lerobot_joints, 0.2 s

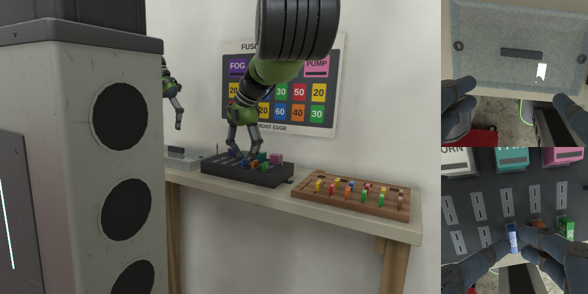R joints -31 0 88 29 -71 117, 408 20 920, -1 -12 -99, -3 -99 12, 8, tips 0 -12 144, 12 13 146, -12 14 146. L joints 27 -4 103 38 -112 72, 405 312 986, 4 1 -100, -1 -100 -1, 80, tips 0 50 145, 12 -48 147, -12 -48 147. Torso joints 834. Base. Camera -296 -344 1118, 83 52 -22, 54 -84 1
{"right_j1.pos": -31.1, "right_j2.pos": 0.1, "right_j3.pos": 87.8, "right_j4.pos": 29.2, "right_j5.pos": -70.8, "right_j6.pos": 117.5, "right_grip.pos": 7, "right_thumb_x.pos": 0.0, "right_thumb_y.pos": -12.3, "right_thumb_z.pos": 143.8, "right_index_x.pos": 11.5, "right_index_y.pos": 12.8, "right_index_z.pos": 146.4, "right_middle_x.pos": -11.5, "right_middle_y.pos": 13.7, "right_middle_z.pos": 146.3, "left_j1.pos": 26.7, "left_j2.pos": -4.4, "left_j3.pos": 102.7, "left_j4.pos": 38.4, "left_j5.pos": -111.9, "left_j6.pos": 72.0, "left_grip.pos": 64, "left_thumb_x.pos": 0.0, "left_thumb_y.pos": 49.5, "left_thumb_z.pos": 145.5, "left_index_x.pos": 11.5, "left_index_y.pos": -47.9, "left_index_z.pos": 146.9, "left_middle_x.pos": -11.5, "left_middle_y.pos": -47.9, "left_middle_z.pos": 146.9, "t1.pos": 834.0, "forward.pos": 0.0, "left.pos": 0.0, "turn_left.pos": 0.0}

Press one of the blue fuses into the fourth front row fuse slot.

{"right_j1.pos": -27.7, "right_j2.pos": -1.7, "right_j3.pos": 93.3, "right_j4.pos": 30.5, "right_j5.pos": -77.1, "right_j6.pos": 113.0, "right_grip.pos": 6, "right_thumb_x.pos": 0.0, "right_thumb_y.pos": -11.5, "right_thumb_z.pos": 143.4, "right_index_x.pos": 11.5, "right_index_y.pos": 12.9, "right_index_z.pos": 146.3, "right_middle_x.pos": -11.5, "right_middle_y.pos": 13.4, "right_middle_z.pos": 146.1, "left_j1.pos": 26.7, "left_j2.pos": -4.5, "left_j3.pos": 102.7, "left_j4.pos": 38.4, "left_j5.pos": -111.8, "left_j6.pos": 72.0, "left_grip.pos": 64, "left_thumb_x.pos": 0.0, "left_thumb_y.pos": 49.2, "left_thumb_z.pos": 146.1, "left_index_x.pos": 11.5, "left_index_y.pos": -48.3, "left_index_z.pos": 147.0, "left_middle_x.pos": -11.5, "left_middle_y.pos": -48.3, "left_middle_z.pos": 147.0, "t1.pos": 834.1, "forward.pos": -0.1, "left.pos": -0.1, "turn_left.pos": 0.0}
